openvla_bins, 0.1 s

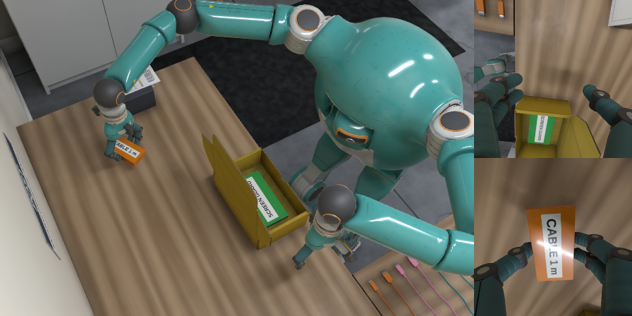R -308 -25 1351, -2 54 84, 54 -70 47, 47, tips 0 -32 145, 12 32 147, -12 32 146. L 178 213 1100, -2 55 84, -81 48 -33, 78, tips 0 48 146, 12 -47 146, -12 -47 147. Base. Camera 1199, 2 -54 -84

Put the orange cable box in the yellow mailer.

135 117 120 129 130 130 64 128 128 128 128 128 128 128 128 128 128 128 128 128 128 128 159 128 128 128 128 128 128 128 128 128 128 128 128
